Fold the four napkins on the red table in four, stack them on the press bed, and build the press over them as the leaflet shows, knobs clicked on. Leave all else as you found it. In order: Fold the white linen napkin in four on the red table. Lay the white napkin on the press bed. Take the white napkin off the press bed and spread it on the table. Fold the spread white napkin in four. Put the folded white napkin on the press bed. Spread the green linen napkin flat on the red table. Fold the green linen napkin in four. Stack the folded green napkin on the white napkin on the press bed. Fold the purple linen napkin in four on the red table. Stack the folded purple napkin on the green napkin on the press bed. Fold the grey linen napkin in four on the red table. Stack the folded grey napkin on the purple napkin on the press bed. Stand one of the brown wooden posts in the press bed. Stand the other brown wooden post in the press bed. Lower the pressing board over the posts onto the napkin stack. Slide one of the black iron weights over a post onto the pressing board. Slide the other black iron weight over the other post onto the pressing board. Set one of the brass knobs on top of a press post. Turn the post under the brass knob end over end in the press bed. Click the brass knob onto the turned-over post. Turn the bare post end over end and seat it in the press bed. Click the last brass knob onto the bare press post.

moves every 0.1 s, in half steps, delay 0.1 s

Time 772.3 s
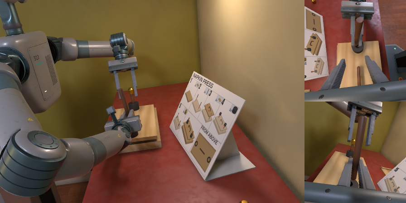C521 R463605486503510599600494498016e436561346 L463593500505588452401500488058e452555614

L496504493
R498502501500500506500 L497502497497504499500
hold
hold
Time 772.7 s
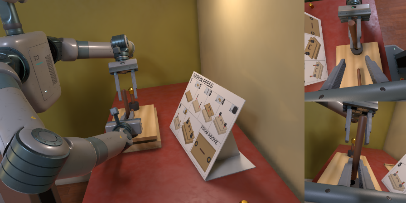C521 R463606486502510599600500498016e437561347 L462594499504587450400500492058e451556614

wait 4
R497498503
hold
hold
hold
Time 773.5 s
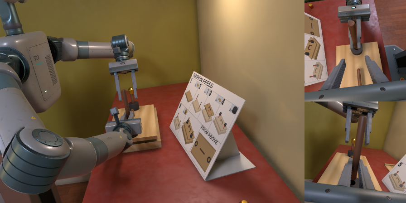C521 R462606486502510599600500498016e437561347 L462594499504587450400500492058e451556615

hold
R498500501
R496504501
R496508501
R494510502
R496510501
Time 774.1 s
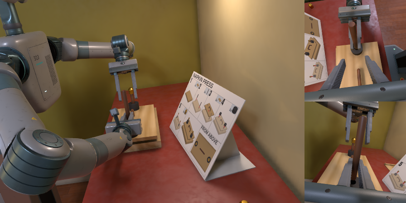C521 R462607486502510599600500498016e437562347 L462594499504587450400500492058e451556615

R496510501
R498510501
R498510501
R498510501
